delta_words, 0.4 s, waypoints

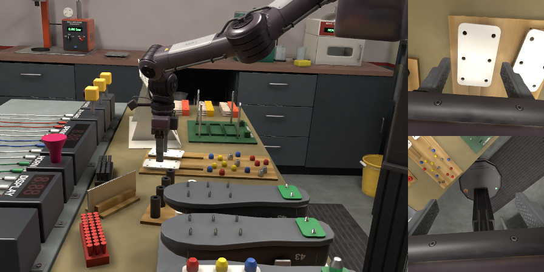R 225 -103 1371, 0 100 0, 58 0 81, 110. L -103 433 1118, 0 100 -1, 4 1 100, 72. Base. Camera 487, 2 32 95, 100 -5 0

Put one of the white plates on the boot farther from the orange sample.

R tipaway 0 L down 27 away 2 tipaway 0 B500500500
